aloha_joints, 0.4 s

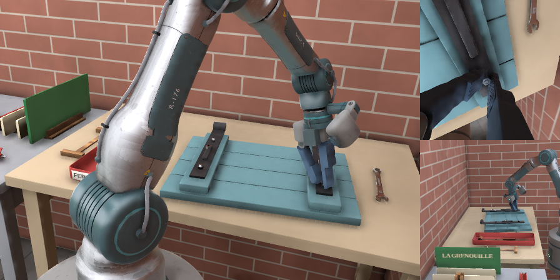R joints 33 21 109 -24 52 -167, 406 -338 57, -17 -27 -95, -49 -81 32, 12. Torso joints 29. Base. Camera -460 -280 518, 88 23 -41, 27 -96 4
[0.575, 0.364, 1.894, -0.417, 0.916, -2.909, 0.14, 0.029, 0.000, 0.000, 0.000]

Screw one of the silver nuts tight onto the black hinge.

[0.577, 0.400, 1.849, -0.390, 0.986, -2.740, 0.12, 0.029, 0.000, 0.000, 0.000]
